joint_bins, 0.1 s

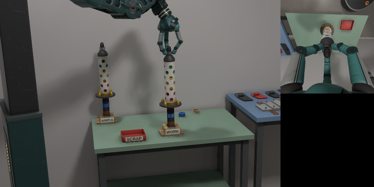R joints -39 66 34 -39 -93 -103, 590 326 395, 0 1 -100, -73 68 0, 27, tips 0 -22 152, 19 11 152, -19 11 152. Torso joints 802. Base. Camera -251 -1392 721, 36 90 -26, 92 -38 -4

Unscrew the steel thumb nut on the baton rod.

128 131 123 128 128 133 15 128 128 128 127 127 128 129 127 128 128 128 128 128
